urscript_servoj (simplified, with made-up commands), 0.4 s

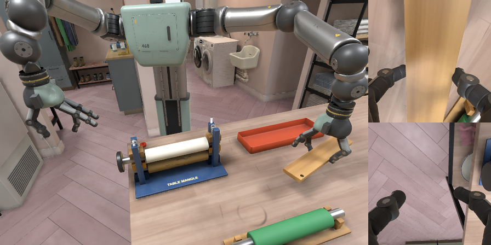R joints 116 20 -125 73 -73 31 27, 637 -196 247, -1 0 -100, -39 92 0, 59, tips 0 -39 145, 23 103 129, 0 38 146, -23 102 129. L joints 102 61 -127 58 -69 19 -53, 528 620 100, 0 -1 -100, 79 62 0, 50, tips 0 35 144, 23 -77 145, 0 -33 146, -23 -78 144. Torso joints 856. Base. Camera 1071 243 544, -85 -12 -52, -11 99 -5
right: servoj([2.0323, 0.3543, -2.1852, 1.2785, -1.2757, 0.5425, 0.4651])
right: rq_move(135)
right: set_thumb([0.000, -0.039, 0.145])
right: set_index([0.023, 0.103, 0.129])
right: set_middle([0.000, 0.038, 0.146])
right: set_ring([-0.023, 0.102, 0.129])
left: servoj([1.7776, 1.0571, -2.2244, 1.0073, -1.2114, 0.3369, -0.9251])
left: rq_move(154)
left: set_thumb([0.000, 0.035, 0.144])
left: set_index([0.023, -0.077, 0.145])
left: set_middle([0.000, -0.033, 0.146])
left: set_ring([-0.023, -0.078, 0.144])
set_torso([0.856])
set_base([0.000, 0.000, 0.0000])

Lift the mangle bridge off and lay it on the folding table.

right: servoj([2.0328, 0.3562, -2.1847, 1.2809, -1.2761, 0.5423, 0.4656])
right: set_middle([0.000, 0.037, 0.146])
right: set_ring([-0.023, 0.102, 0.130])
left: servoj([1.5776, 1.0230, -2.1354, 0.8976, -1.1097, 0.3379, -0.9386])
left: rq_move(184)
left: set_thumb([0.000, -0.001, 0.131])
left: set_index([0.023, -0.078, 0.145])
left: set_middle([0.000, 0.017, 0.122])
left: set_ring([-0.023, -0.078, 0.145])
set_torso([0.855])
set_base([0.000, 0.000, 0.0003])
